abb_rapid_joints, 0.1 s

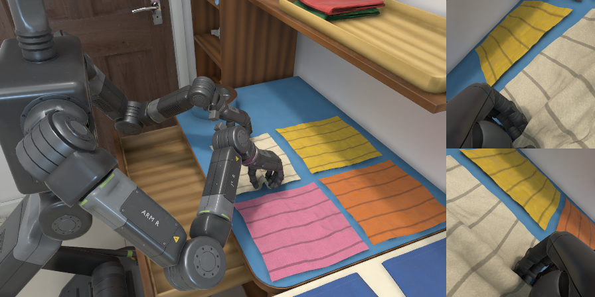R joints 41 29 -50 111 18 -82 48, 495 -104 777, 4 0 -100, 99 12 4, 22, tips 14 19 125, 21 57 125, 4 56 125, -13 56 122, -28 58 110. L joints 29 15 -31 110 10 -86 26, 501 102 776, 4 0 -100, -99 17 -4, 13, tips 15 -27 125, 21 -56 126, 4 -56 126, -13 -54 122, -28 -57 110. Torso joints 237. Base. Camera 150 -773 1470, 25 75 -61, 94 -34 -3
T_ROB_R: MoveAbsJ [41.1,29.4,-50.3,111.2,18.0,-82.4,48.0], vmax, fine, tool0;
T_ROB_R: g_MoveTo 21.9;
T_ROB_R: Set_thumb [14.3,19.5,124.8];
T_ROB_R: Set_index [20.7,57.2,125.5];
T_ROB_R: Set_middle [4.4,55.6,125.5];
T_ROB_R: Set_ring [-12.5,56.2,121.8];
T_ROB_R: Set_little [-27.6,57.6,109.7];
T_ROB_L: MoveAbsJ [29.1,15.4,-30.5,109.6,10.1,-85.7,25.7], vmax, fine, tool0;
T_ROB_L: g_MoveTo 13.5;
T_ROB_L: Set_thumb [14.9,-27.3,125.4];
T_ROB_L: Set_index [20.7,-55.6,125.8];
T_ROB_L: Set_middle [3.9,-56.0,125.5];
T_ROB_L: Set_ring [-12.8,-54.4,122.0];
T_ROB_L: Set_little [-28.0,-56.8,109.7];
Set_torso [236.9];
Set_base [0.0,0.0,0.0];

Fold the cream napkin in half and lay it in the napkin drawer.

T_ROB_R: MoveAbsJ [40.9,29.4,-50.5,111.0,17.6,-81.9,48.1], vmax, fine, tool0;
T_ROB_R: g_MoveTo 15.4;
T_ROB_R: Set_thumb [15.3,22.4,124.5];
T_ROB_R: Set_index [20.7,52.2,125.5];
T_ROB_R: Set_middle [4.4,50.6,125.5];
T_ROB_R: Set_ring [-12.5,51.2,121.8];
T_ROB_R: Set_little [-27.6,51.6,109.7];
T_ROB_L: MoveAbsJ [28.9,15.5,-30.6,109.3,9.8,-84.9,25.7], vmax, fine, tool0;
T_ROB_L: g_MoveTo 0.0;
T_ROB_L: Set_thumb [15.0,-37.4,124.5];
T_ROB_L: Set_index [20.7,-49.6,125.8];
T_ROB_L: Set_middle [3.9,-50.0,125.5];
T_ROB_L: Set_ring [-12.8,-48.4,122.0];
T_ROB_L: Set_little [-28.0,-50.8,108.7];
